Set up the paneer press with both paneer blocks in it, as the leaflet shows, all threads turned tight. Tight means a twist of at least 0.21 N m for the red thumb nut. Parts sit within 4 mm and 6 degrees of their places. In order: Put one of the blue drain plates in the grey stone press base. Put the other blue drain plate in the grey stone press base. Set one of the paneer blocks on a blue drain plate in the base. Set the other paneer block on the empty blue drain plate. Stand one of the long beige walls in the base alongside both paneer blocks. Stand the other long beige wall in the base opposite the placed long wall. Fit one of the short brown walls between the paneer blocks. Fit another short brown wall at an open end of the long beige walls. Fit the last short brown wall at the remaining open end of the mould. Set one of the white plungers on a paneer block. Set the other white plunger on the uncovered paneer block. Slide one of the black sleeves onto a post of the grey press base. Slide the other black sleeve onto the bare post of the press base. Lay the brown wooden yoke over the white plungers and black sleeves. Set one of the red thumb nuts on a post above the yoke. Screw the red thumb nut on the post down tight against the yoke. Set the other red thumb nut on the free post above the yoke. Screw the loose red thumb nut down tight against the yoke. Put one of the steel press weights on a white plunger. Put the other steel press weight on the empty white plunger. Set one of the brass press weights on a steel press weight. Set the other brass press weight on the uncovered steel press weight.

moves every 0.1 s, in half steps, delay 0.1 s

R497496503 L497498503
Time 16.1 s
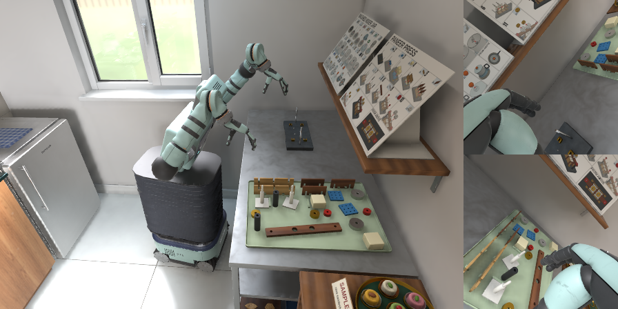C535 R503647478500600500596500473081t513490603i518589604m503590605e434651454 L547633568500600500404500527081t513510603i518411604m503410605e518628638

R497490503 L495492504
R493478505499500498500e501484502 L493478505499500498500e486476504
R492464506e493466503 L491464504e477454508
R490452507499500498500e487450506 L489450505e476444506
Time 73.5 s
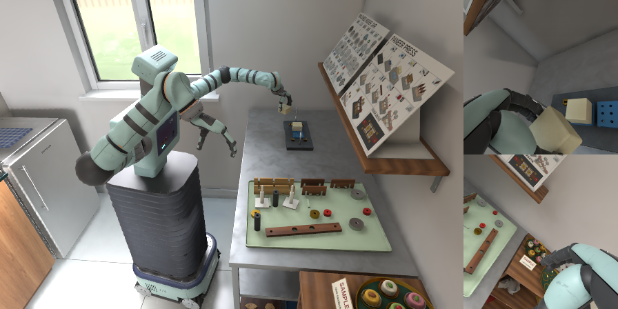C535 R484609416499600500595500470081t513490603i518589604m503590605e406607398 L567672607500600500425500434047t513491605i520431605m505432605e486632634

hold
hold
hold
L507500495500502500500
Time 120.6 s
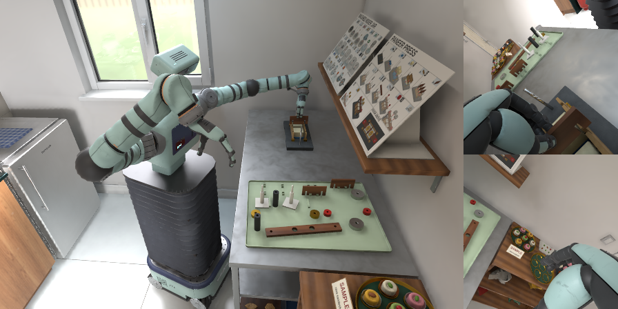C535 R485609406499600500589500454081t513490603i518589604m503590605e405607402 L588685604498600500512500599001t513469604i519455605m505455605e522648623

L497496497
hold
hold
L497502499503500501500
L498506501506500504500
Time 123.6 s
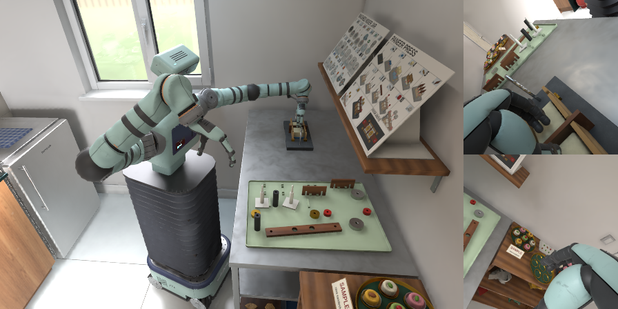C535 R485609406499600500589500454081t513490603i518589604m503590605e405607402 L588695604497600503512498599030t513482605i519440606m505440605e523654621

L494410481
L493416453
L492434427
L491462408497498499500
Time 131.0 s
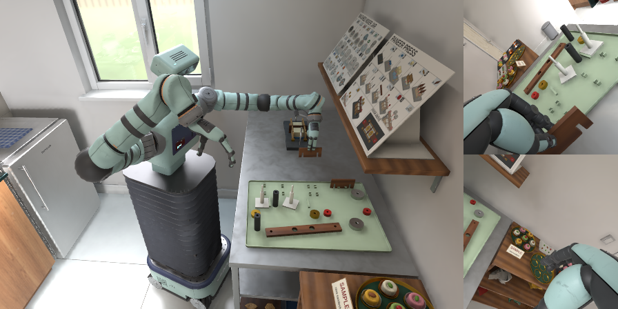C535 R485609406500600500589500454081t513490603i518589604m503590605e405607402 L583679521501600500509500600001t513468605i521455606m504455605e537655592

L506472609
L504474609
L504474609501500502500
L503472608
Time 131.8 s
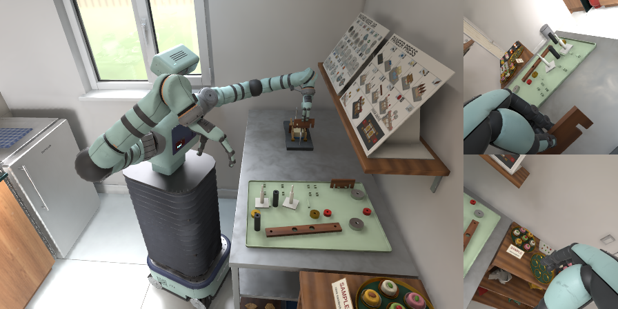C535 R485609406500600500589500454081t513490603i518589604m503590605e405607402 L585668569499600500509500600001t513468605i521455606m504455605e526645618

L502540584
L501568558
L499570529
L500554509
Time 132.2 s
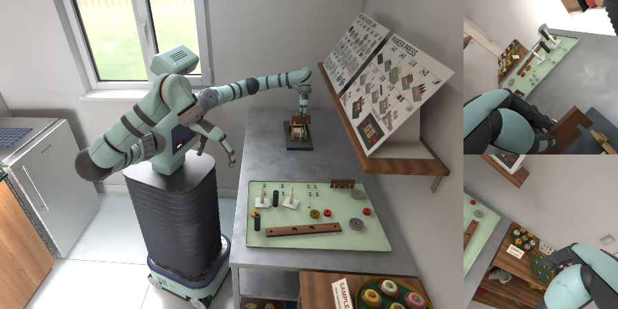C535 R484609406500600500589500454081t513490603i518589604m503590605e405607402 L586677587499600500509500600001t513468605i521455606m504455605e522647623

L498528501
hold
hold
hold
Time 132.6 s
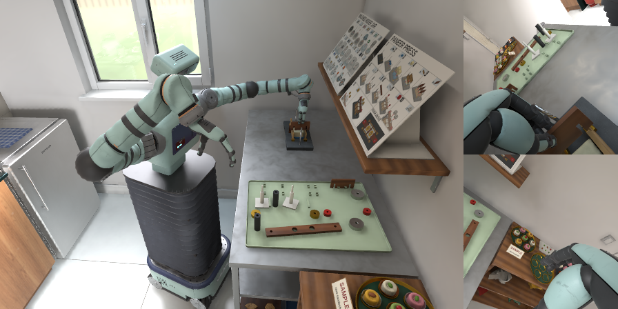C535 R485609406499600500589500454081t513490603i518589604m503590605e405607402 L587685588499600500509500600001t513468605i521455606m504455605e521651624

hold
hold
L497496497
hold
hold
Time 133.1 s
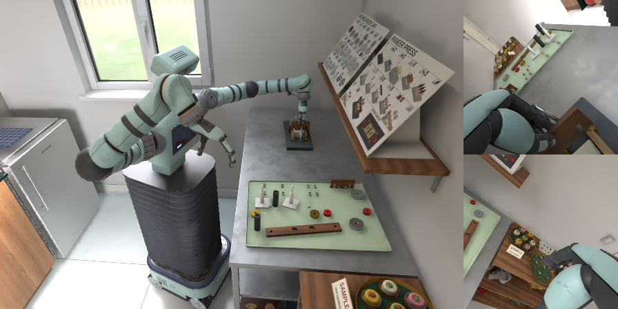C535 R485609406499600500589500454081t513490603i518589604m503590605e405607402 L586685588499600500509500600001t513468605i521455606m504455605e521651624

hold
L497500499500500504500
L497506499499500507500
L497512499500500504500
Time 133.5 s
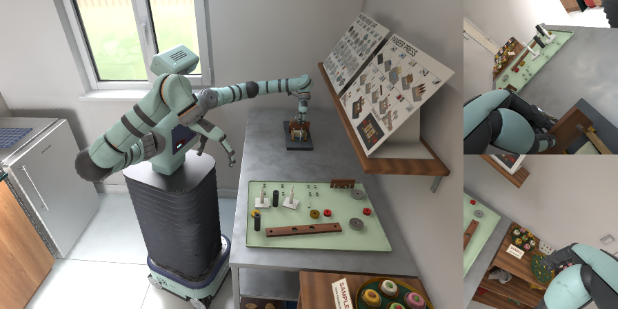C535 R485609406500600500589500454081t513490603i518589604m503590605e405607402 L586685588497600500509500600001t513468605i521455606m504455605e522651623

L497518499
L497522499
L497524499
L497520499
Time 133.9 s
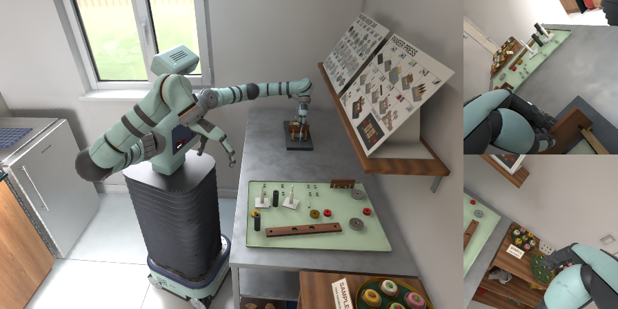C535 R485609406499600500589500454081t513490603i518589604m503590605e405607402 L586690588495600500509500600001t513468605i521455606m504455605e522653622

L496516502
L498516501
L497518499
L497516499
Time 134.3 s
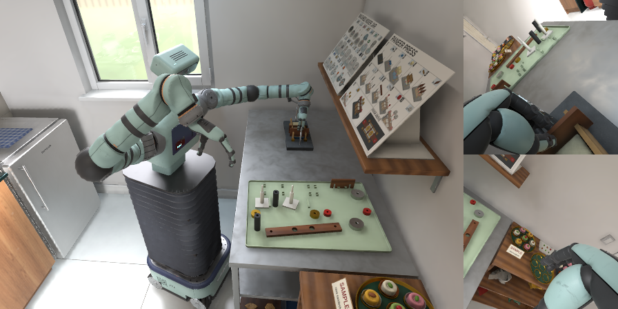C535 R485609406500600500589500454081t513490603i518589604m503590605e405607402 L586695588495600500509501600001t513468605i521455606m504455605e522656622

L498514501
L496508500
L496500500
hold
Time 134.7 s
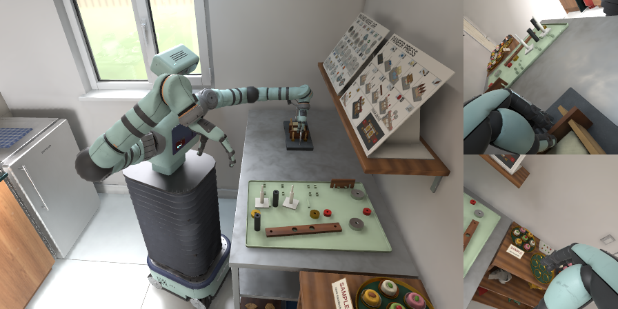C535 R485609406499600500589500454081t513490603i518589604m503590605e405607402 L586699588495600500509500600001t513468605i521455606m504455605e522657622

hold
Lt503484494i498508497m500506497
L497498499t501494498i499503499m500502499
Lt500501500i500499500m500499500
Lt500501500i499499500m500499500
Lt500502500i500498500m500498500
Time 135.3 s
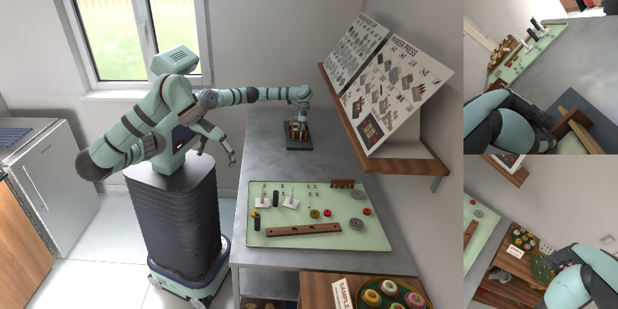C535 R485609406500600500589500454081t513490603i518589604m503590605e405607402 L586699588496600500509500600003t513469605i521454606m504454605e522658622

Lt500502500i500498500m500498500
Lt500505500i500493500m500495500
L498494501t500509500i500487500m500489500
L498476501t500513499i500485499m500485500
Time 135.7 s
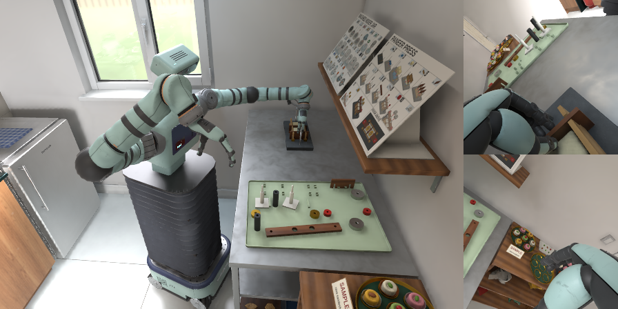C535 R485609406500600500589500454081t513490603i518589604m503590605e405607402 L586699588495600500509500600009t513472605i521451606m504451605e522658622

L496454500i499489499m501489500
L490430498
L482414495t500502500
L454430485
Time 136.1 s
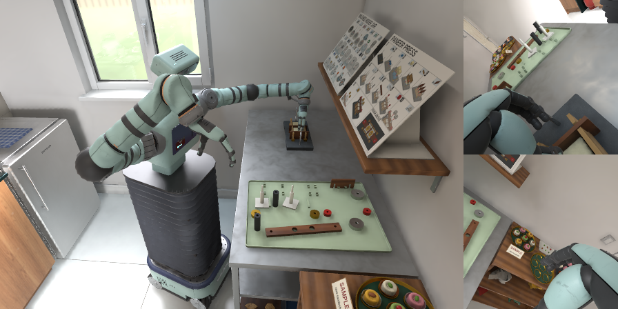C535 R485609406499600500589500454081t513490603i518589604m503590605e405607402 L586690587496600500509500600035t513484604i520437606m505437605e522653623

L429464478
L437510481
L458542488
L480534494
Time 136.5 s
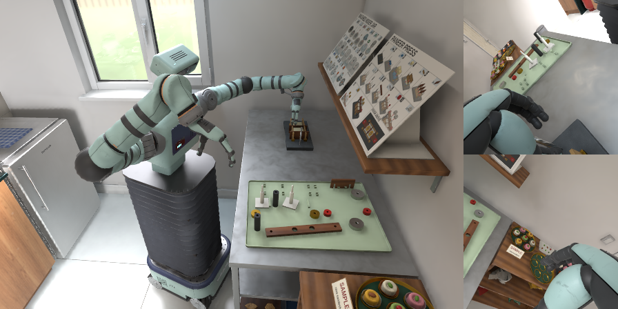C535 R484609406500600500589500454081t513490603i518589604m503590605e405607402 L574682584496600501509500600036t513485604i520436605m505436605e514647632

L493512499
L497500499
hold
B501500499
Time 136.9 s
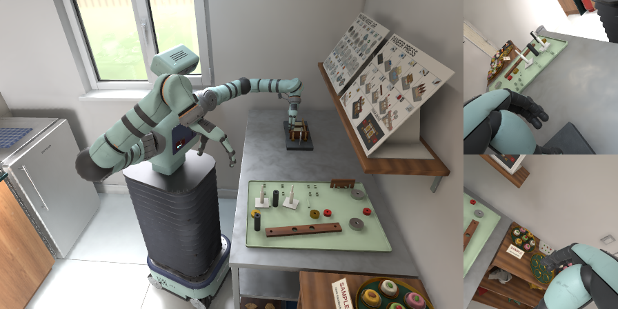C535 R485609406499600500589501454081t513490603i518589604m503590605e405607402 L572687583496600500509500600036t513485604i520436605m505436605e512649633

B502496492
B505489480
B509481466
B513474453
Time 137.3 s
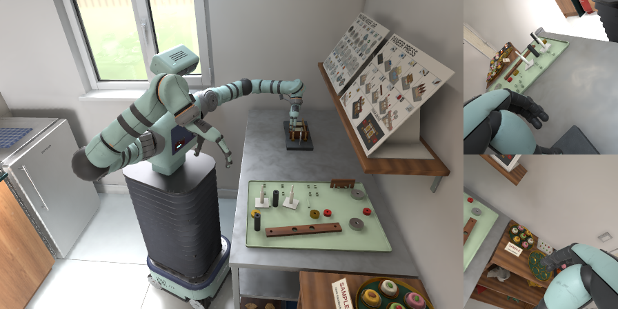C535 R481608403499600499587500451081t513490603i518589604m503590605e401607400 L574687577495600500512501599036t513485604i520436605m505436605e515649628

B515468443
B517464435
B518462431
B517462429
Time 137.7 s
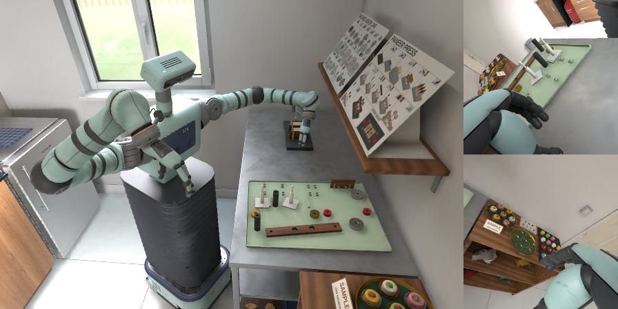C535 R457609377499600500578501437081t513490603i518589604m503590605e378608390 L578687534495600501529500596036t513485604i520436605m505436605e530649595

B517462431
B516465436
B514469444
B512475454
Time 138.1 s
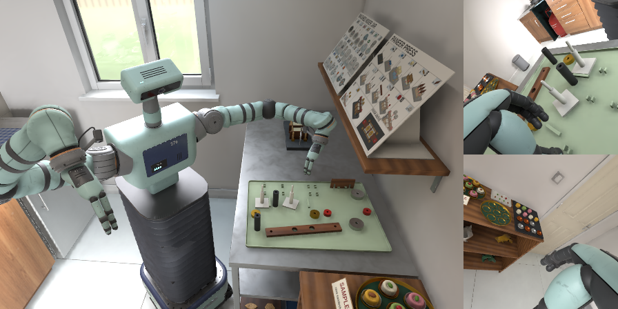C535 R422609356500600500563500422081t513490603i518589604m503590605e348607384 L574687482496600502548500588036t513485604i520436605m505436605e539649553

B509482467
B505490481
hold
Li500501500
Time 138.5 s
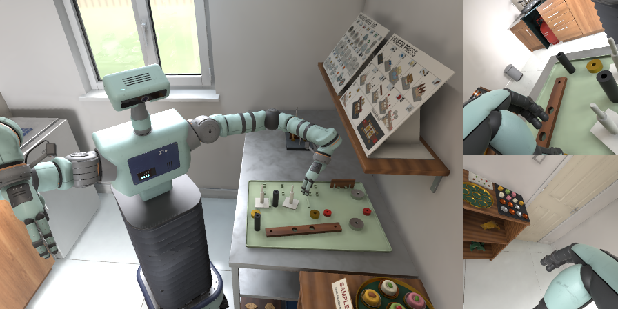C535 R402609346500600501554501416081t513490603i518589604m503590605e332607384 L566687456496600503557500582036t513485604i520436605m505436605e540649531

hold
hold
hold
hold
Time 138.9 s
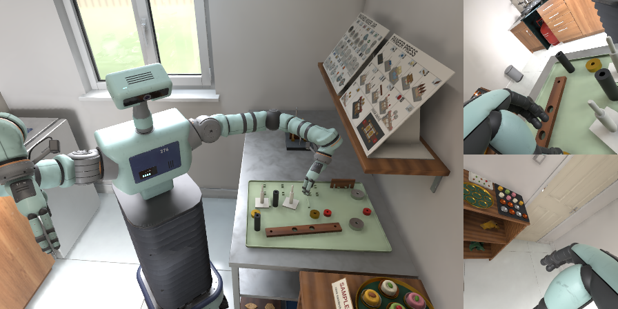C535 R403608348499600500554500416081t513490603i518589604m503590605e332607384 L567687458496600502557501582036t513485604i520437605m505436605e540649531

hold
hold
hold
hold
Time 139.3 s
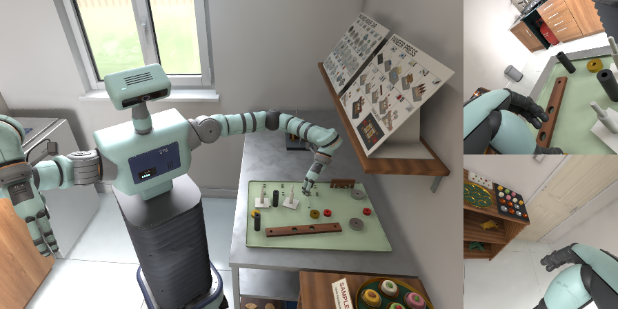C535 R403609347500600500554500416081t513490603i518589604m503590605e332607384 L567687457496600502557500582036t513485604i520437605m505436605e540649531

Le500512496
Le500538489
Le496562482
Le496566476
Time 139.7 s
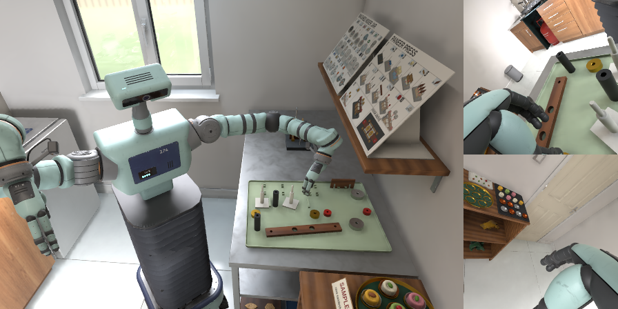C535 R403609347500600500554500416081t513490603i518589604m503590605e332607384 L567687457496600502557500582036t513485604i520437605m505436605e540657529

Le494562470
Le493554468
hold
hold
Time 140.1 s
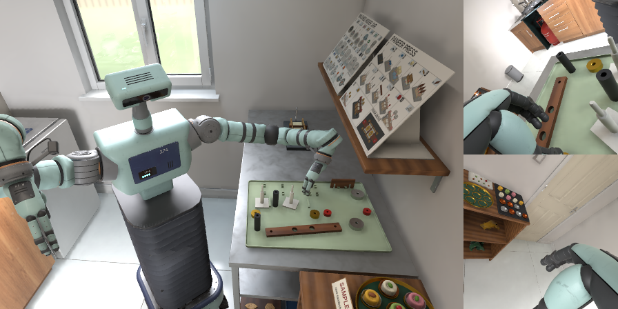C535 R403609347500600500554500416081t513490603i518589604m503590605e332607384 L567687457496600502557501582036t513485604i520437605m505436605e539666525

hold
L500488511
L504482518500496500500
L503486516500482500500
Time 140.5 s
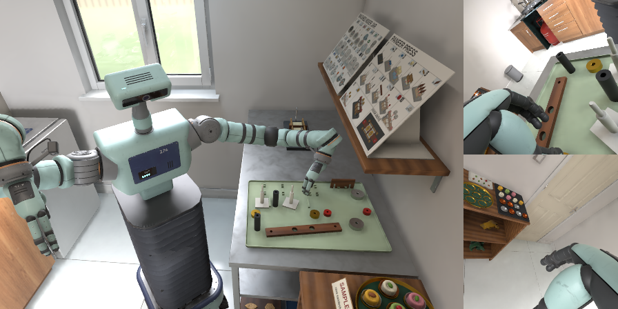C535 R403609347500600500554500416081t513490603i518589604m503590605e332607384 L567686458496600502557500582036t513485604i520437605m505436605e539666525

L500494511500470500500e491514519
L501498508500464500500e487520521
L501498508500462500500e486516523
L502498510500464500500e486512523
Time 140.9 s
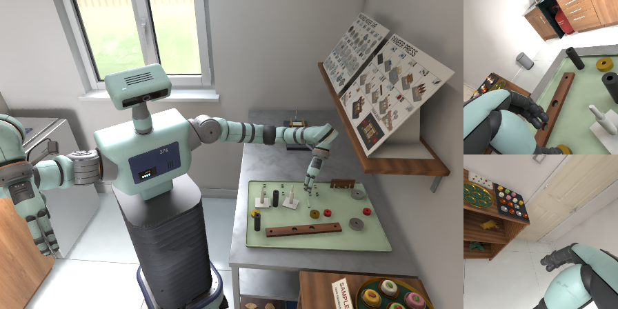C535 R403609347500600500554500416081t513490603i518589604m503590605e332607384 L568685461496600502540500592036t513485604i520437605m505436605e537668530

L500498511500464500500e486512523
L500498511500464500500e487512521
L500500511500464500500
L502500510500464500500
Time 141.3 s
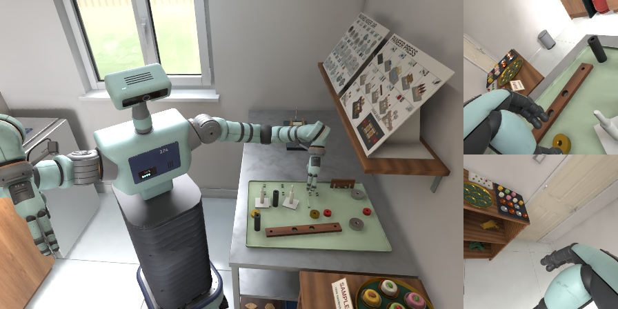C535 R403609347500600500554500416081t513490603i518589604m503590605e332607384 L569685463495600500512500599036t513485604i520437605m505436605e533671536

L502500510501464502500
L501500513501464502500
L501500513500464500500
L501502513500464500500
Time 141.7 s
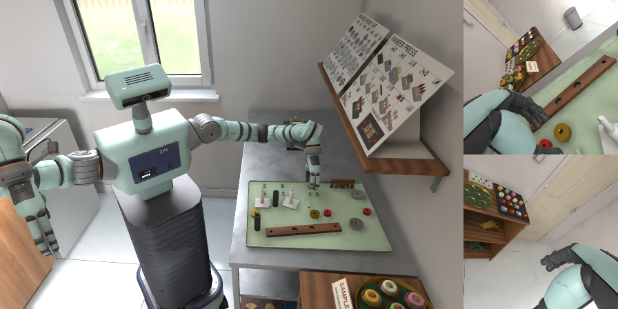C535 R403609347500600500554500416081t513490603i518589604m503590605e332607384 L570686465494600500484500599036t513485604i520437605m505436605e530672541

L502502514500464500500e487510515
L504502514500464500500
L506502513500464500500
L506500513502464499500
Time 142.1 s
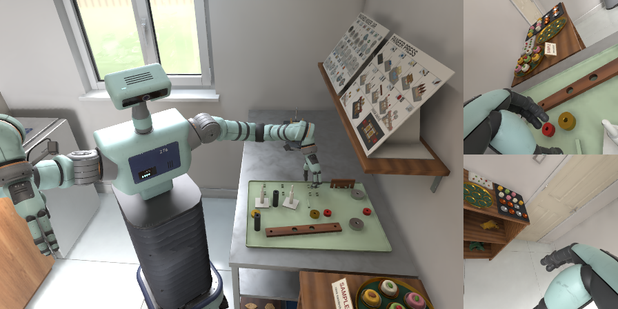C535 R403609347500600500554500416081t513490603i518589604m503590605e332607384 L571687467494600498457500590036t513485604i520437605m505436605e527673545

L506500513502464499500
L506502513500464500500
L506502515500464500500e496500506
L508502514500464500500
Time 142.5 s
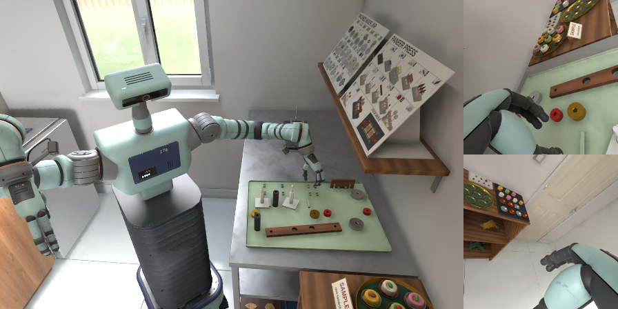C535 R403609347500600500554500416081t513490603i518589604m503590605e332607384 L572688470495600497433499574036t513485604i520437605m505436605e526672548

L510502513500464500500
L512502512500464500500
L512500512502464499500
L512500512502464499500
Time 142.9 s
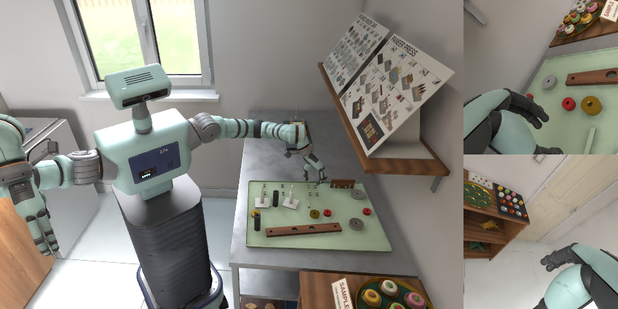C535 R403609347500600500554500416081t513490603i518589604m503590605e332607384 L575689473496600496415499553036t513485604i520437605m505436605e526670550

L512502512500464500500
L514502511501464502500e509490492
L516500513502464499500
L516502513502464499500
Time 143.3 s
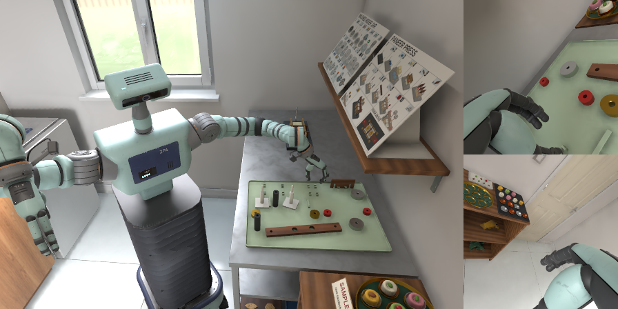C535 R403609347500600500554500416081t513490603i518589604m503590605e332607384 L579690475497600495404498527036t513485604i520437605m505436605e528667549

L516502513500464500500
L518500512500464500500
L518500512502464499500
L521502513503464501500
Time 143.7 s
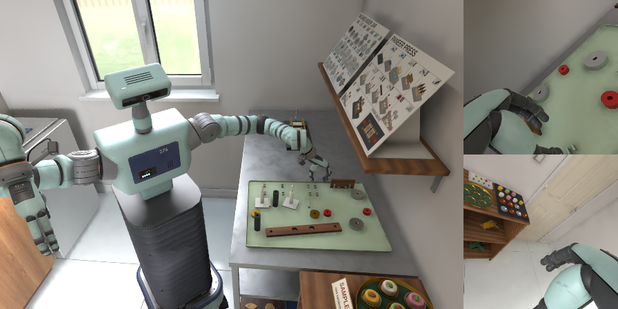C535 R403609347500600500554500416081t513490603i518589604m503590605e332607384 L583691478498600495400498499036t513485604i520437605m505436605e530663547

L521500513503464501500
L520500511502464499500
L522502510500464500500
L524500511500464500500
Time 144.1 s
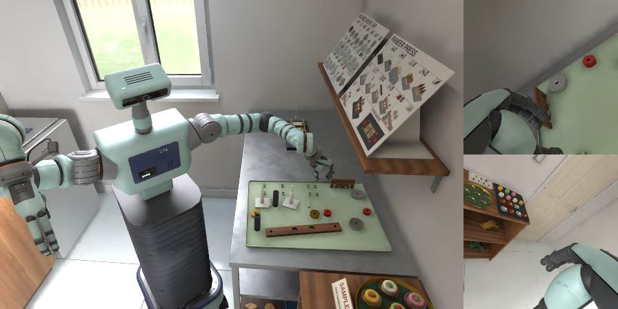C535 R403609347500600500554500416081t513490603i518589604m503590605e332607384 L588692480498600497404498471036t513485604i520437605m505436605e534658543

L524500511502464499500e515498469
L525500513502464499500
L524502511502464499500
L524500511502464499500
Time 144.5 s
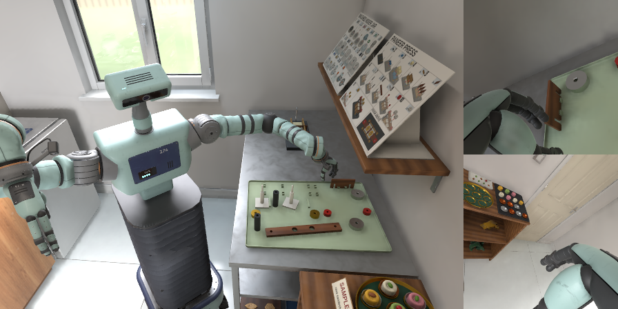C535 R403609347500600500554500416081t513490603i518589604m503590605e332607384 L594693483499600497416498445036t513485604i520437605m505436605e537656536

L524500509500464500500
L522502510500464500500
L520500511502464499500
L519500509502464499500
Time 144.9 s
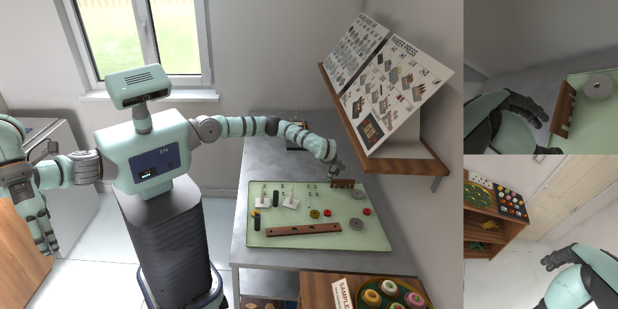C535 R403609347500600500554500416081t513490603i518589604m503590605e332607384 L601694485500600498438498421036t513485604i520437605m505436605e541656526

L518502507502466499500
L516502506502466499500e513488455
L516500506502464499500e511476456
L517498508502464499500e511470454
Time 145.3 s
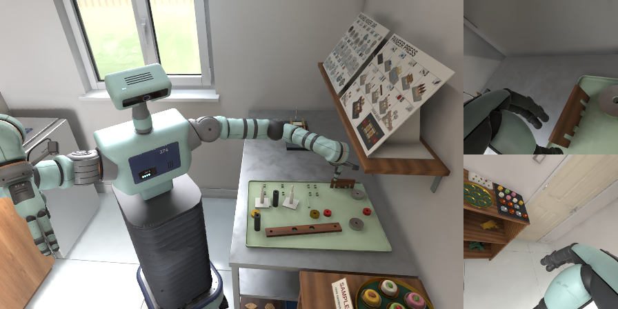C535 R403609347500600500554500416081t513490603i518589604m503590605e332607384 L605696486500600499459499409036t513485604i520437605m505436605e543655519

L514500507500464500500e513460449
L515500509500468500500e508466448
L517500510502476499500e504486448
L524506511501486497500
